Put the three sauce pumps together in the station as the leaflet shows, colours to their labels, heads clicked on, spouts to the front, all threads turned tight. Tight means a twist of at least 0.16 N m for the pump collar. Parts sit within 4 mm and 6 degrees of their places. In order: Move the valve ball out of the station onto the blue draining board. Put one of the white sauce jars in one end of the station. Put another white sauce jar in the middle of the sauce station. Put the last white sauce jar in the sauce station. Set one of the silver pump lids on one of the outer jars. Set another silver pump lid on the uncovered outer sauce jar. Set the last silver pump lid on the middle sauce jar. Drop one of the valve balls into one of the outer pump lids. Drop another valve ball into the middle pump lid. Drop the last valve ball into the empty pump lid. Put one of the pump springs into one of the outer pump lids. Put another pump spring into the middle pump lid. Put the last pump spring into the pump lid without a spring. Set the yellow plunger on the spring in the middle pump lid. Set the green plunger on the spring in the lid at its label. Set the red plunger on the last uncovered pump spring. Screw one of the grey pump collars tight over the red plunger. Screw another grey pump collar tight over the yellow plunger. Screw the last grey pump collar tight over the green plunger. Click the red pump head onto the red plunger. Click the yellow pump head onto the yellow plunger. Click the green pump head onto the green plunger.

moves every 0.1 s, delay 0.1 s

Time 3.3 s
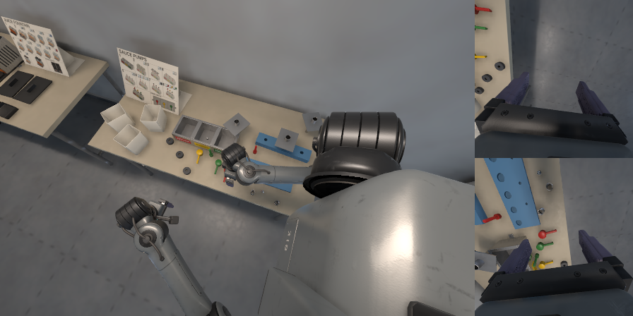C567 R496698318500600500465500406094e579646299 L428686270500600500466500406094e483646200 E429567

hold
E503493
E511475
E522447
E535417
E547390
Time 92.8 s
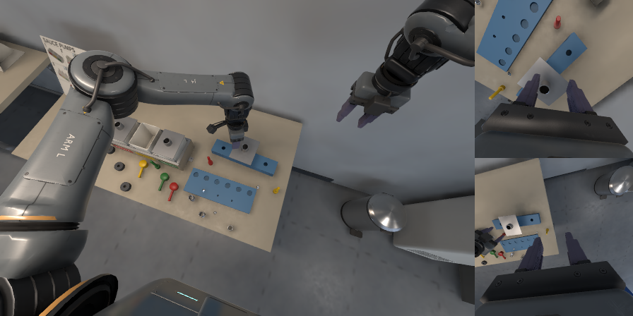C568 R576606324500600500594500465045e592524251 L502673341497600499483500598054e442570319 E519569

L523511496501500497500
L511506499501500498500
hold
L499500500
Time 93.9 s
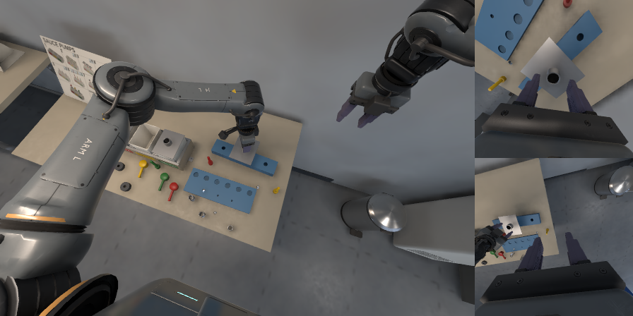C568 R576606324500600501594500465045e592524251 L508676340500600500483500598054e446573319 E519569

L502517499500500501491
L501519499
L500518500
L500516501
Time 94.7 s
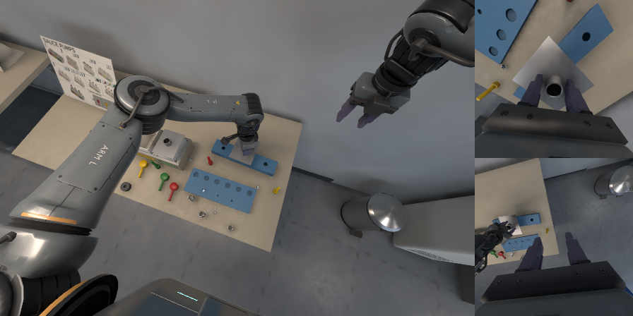C568 R576607324500600501594500465045e592525251 L508688340500600500483500598045e450580317 E519569

L500500500500500500477
hold
hold
hold
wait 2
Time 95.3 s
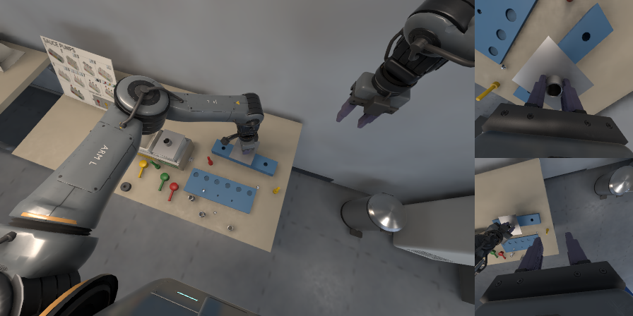C568 R576607324500600501594500465045e592525251 L508688340499600500483500598031e450580317 E519569

hold
hold
L500486500
L500473500
L497465502
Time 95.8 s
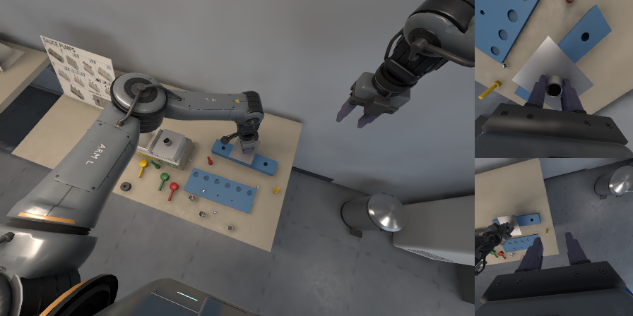C568 R576607324500600501594500465045e592525251 L508682340500600500483500598031e448576318 E519569

L492462502
Re500500499 L481460502e474473505
L470461504499499500500e465472504
L460466506e457476502
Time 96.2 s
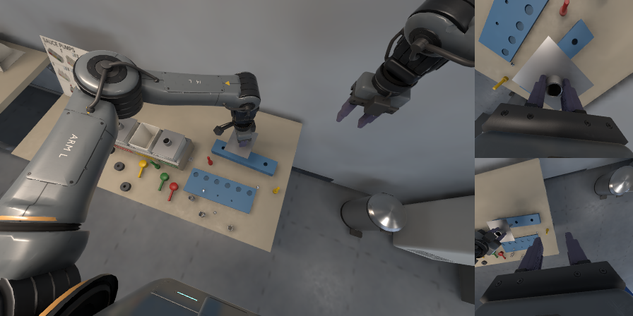C568 R576606324500600501594500465045e591524251 L500665341500600500482500598031e437565320 E519569

L456471507500499500500e454481499
L454474507e456483496
L454475506e457484493
L453475506500499500500e457483490
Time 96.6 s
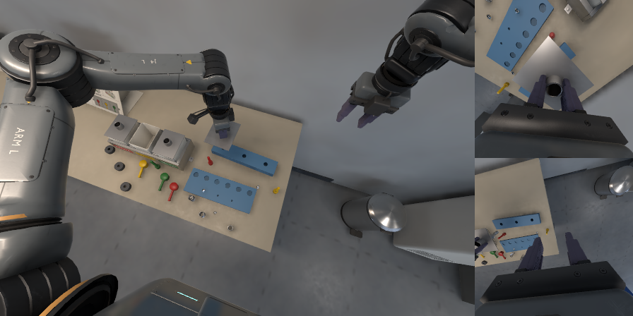C568 R576606324500600501594500465045e592524251 L480653344500600500481500598031e417557319 E519569

L453476507e461477487
L453476508e464478485
L453477507499499500500e464486484
L451481507e464493483
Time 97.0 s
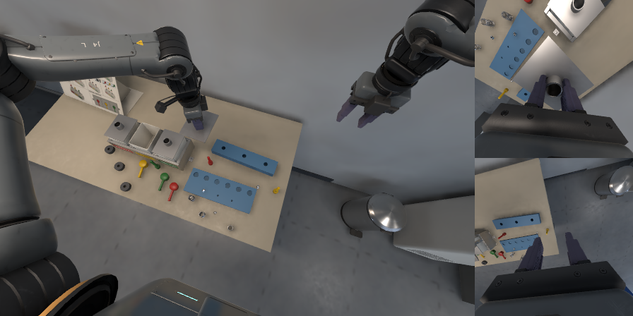C568 R576606324500600501594500465045e592524251 L459643348500600500480500598031e400549312 E519569

L450487507500499500500e465497482
L449496507
L448503508
L448506508500499501500
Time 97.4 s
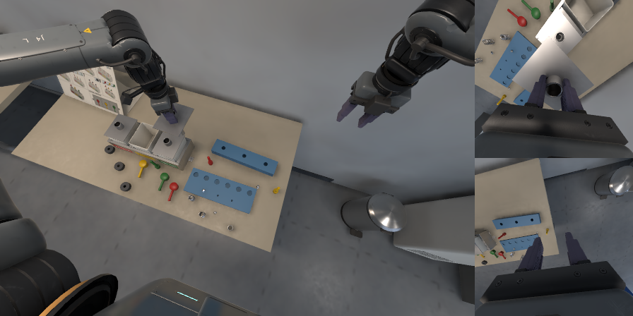C568 R576606324500600501594500465045e592524251 L437640351501600500479500598031e384550305 E519569

L448508507
L449509507500499500500e477507483
L448509508
L449510508501499500500
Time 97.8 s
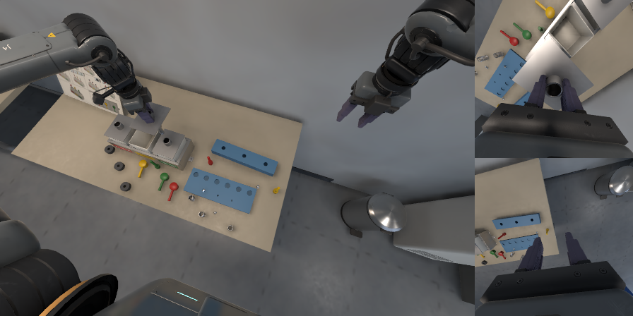C568 R576606324500600501594500465045e592524251 L414644355501600499478501598031e374554297 E519569

L450513507
L457520506
L466527506500499500500
L481534503
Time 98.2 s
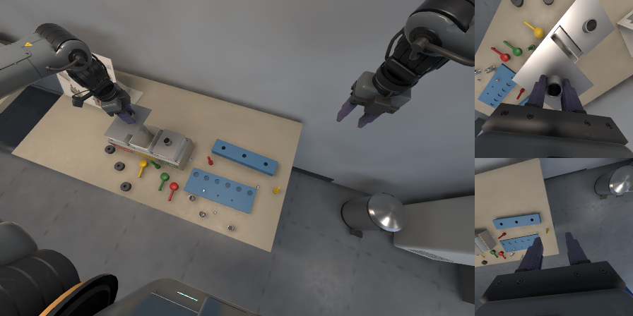C568 R576606324500600501594500465045e592524251 L395653358501600500477500597031e369559294 E519569

L494537501
L501531500e503515505
L501521500e503513503
L500510500e501506501
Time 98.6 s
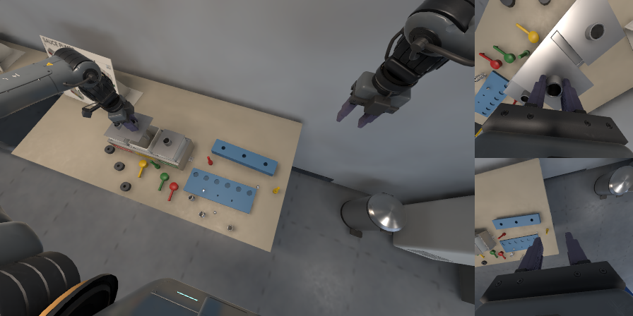C568 R576606324500600501594500465045e591524251 L393667358501600500476500597031e371565296 E519569

hold
hold
hold
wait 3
L500510500500500501500
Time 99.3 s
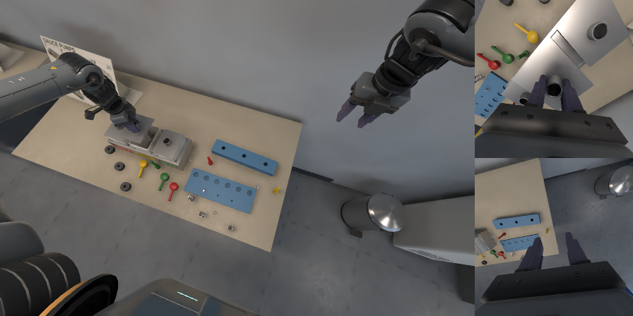C568 R576606324500600501594500465045e592524251 L393668358501600500476500597031e371566296 E519569

L500520500
L500526499
L500525500
L500520500
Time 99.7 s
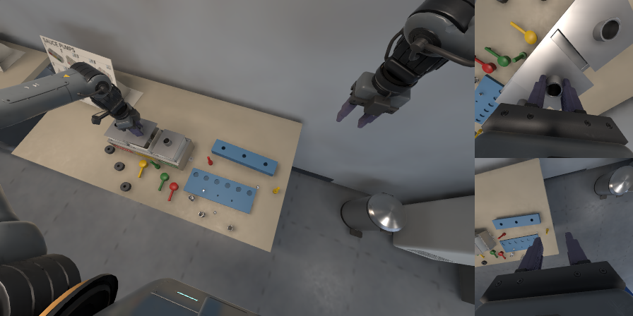C568 R576606324500600501594500465045e592524251 L393679358500600500476500597031e373570298 E519569

L500514500
L499510500
L500508500
hold
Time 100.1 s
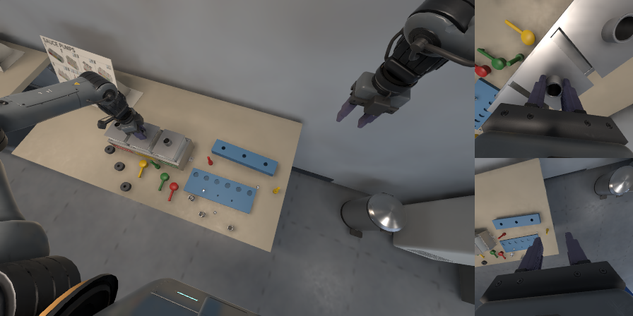C568 R576606324500600501594500465045e592524251 L393684358500600500476500597031e375572300 E519569

hold
hold
hold
L500500500500500501515
hold
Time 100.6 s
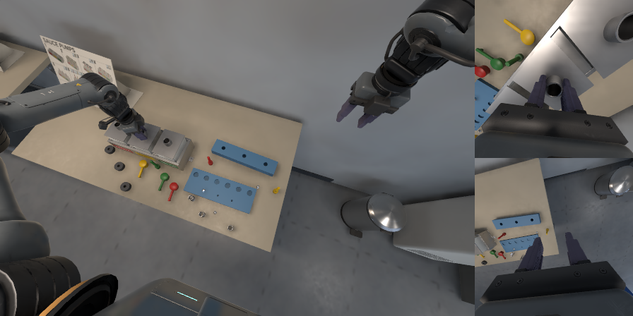C568 R576606324500600501594500465045e592524251 L393684358499600500476500597031e375572300 E519569

L500500500500500500500
hold
hold
hold
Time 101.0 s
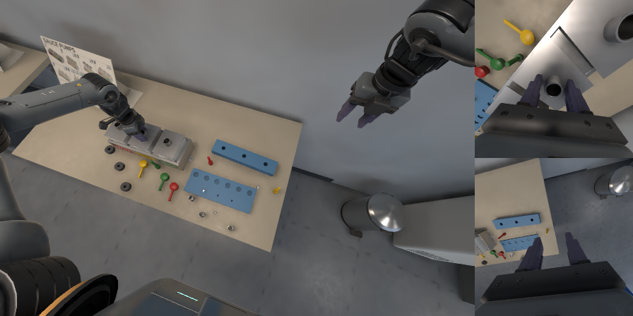C568 R576606324500600501594500465045e592524251 L393684358499600500476500597046e375572300 E519569

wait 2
L500486500
L501472499500500500492
L509466492
L520467483500499500500
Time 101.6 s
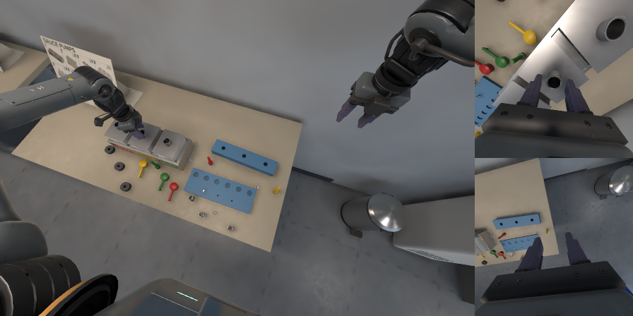C568 R575606324500600501594500465045e592524251 L395674356499600500476499597046e371568296 E519569

L530475474
L537485468
L540491466499499500500
L541493466
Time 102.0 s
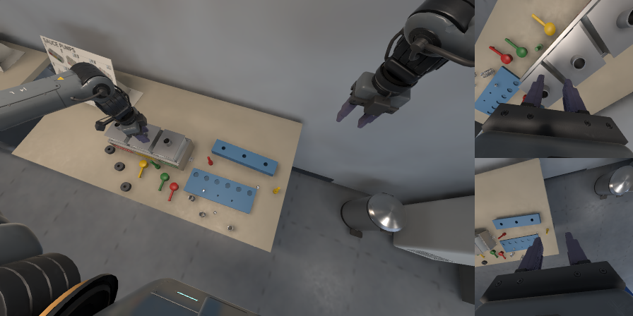C568 R576606324500600500594500465045e592524251 L410666343499600501475499597038e367567292 E519569

L541496465499499499500
L541500465
L538510466500499500500
L537520469
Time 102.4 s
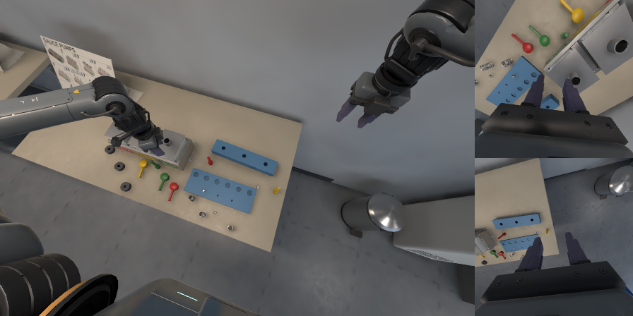C568 R576606324500600500594500465045e592524251 L427667328499600501473499596038e370568295 E519569

L535528470e519509519
L533532472499499499500e523512520
L532533473e526516520
L532534473500499500500e528520520
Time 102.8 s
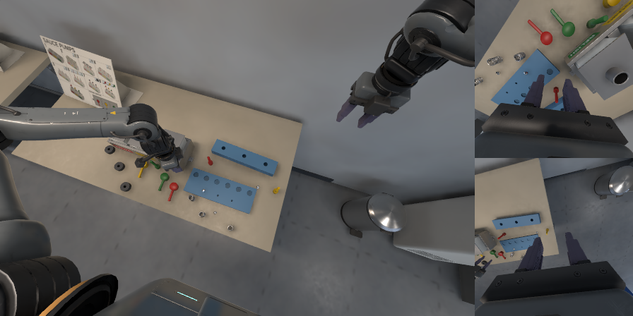C568 R576606324500600500594500465045e591524251 L442680315499600500472500596038e380573304 E519569

L532535473e532523519
L530535474500499499500e531524515
L526537477500499499500e531525512
L522538481
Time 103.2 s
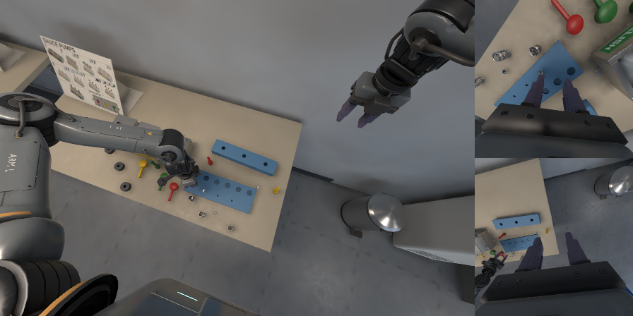C568 R576606324500600501594500465045e591524251 L455696303500600500471500596038e395584311 E519569

L515531487
L508522493500499500500
L503512498
hold
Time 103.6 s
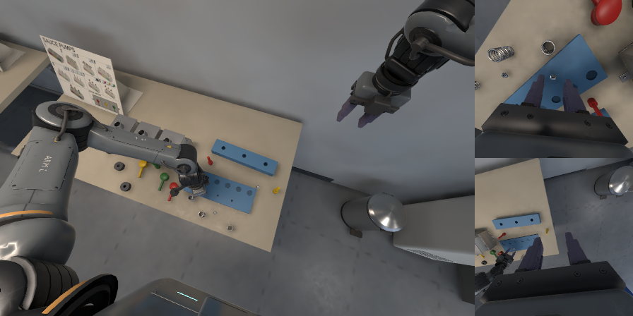C568 R576606324500600501594500465045e591524251 L460707299500600500470500595038e402592312 E519569

hold
hold
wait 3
L499509499500500499493
L499517499500500499490
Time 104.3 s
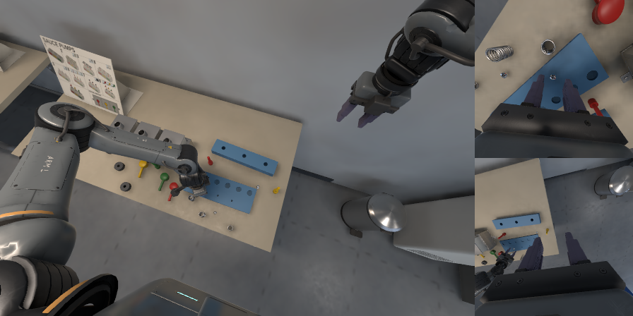C568 R576606324500600501594500465045e591524251 L460707299500600500470500595038e401593311 E519569

L500518499
L501514499
L500507500
hold
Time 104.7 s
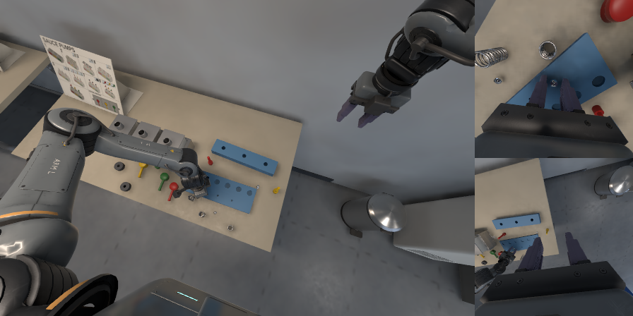C568 R576606324500600501594500465045e591524251 L460714299500600500470500595028e403596310 E519569

hold
L500500500500500500480
hold
hold
